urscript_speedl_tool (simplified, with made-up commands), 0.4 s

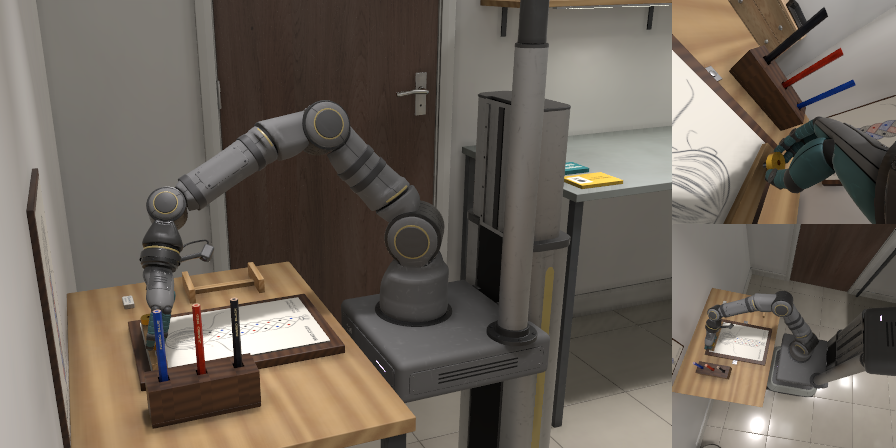R -297 555 1062, -21 98 -4, 17 0 -99, 19, tips 13 22 104, 18 55 106, 3 54 105. Base. Camera 613, 0 32 95, 100 1 0

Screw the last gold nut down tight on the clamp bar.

speedl(in_tool([-0.003, -0.001, 0.006, 0.00, 0.00, 0.00]), a=5)
rq_move(241)
set_thumb([0.000, 0.000, 0.000])
set_index([0.000, 0.000, 0.000])
set_middle([0.000, 0.000, 0.000])
set_base([0.000, 0.000, 0.000])
